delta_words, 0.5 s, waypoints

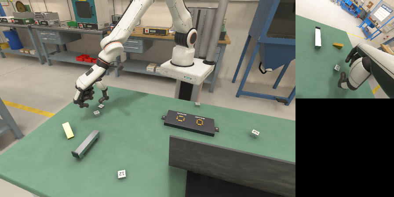R -257 439 604, 0 100 -1, -84 0 -54, 27, tips 23 33 155, 24 100 156, 9 62 106, -14 57 94, -30 56 85. Base. Camera 494, 1 55 84, 100 -1 0

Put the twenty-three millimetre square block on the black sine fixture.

R right 10 down 38 near 13 ccw 1 close 1t500500500i500500500m500500500r500500500l501500500 B500500500
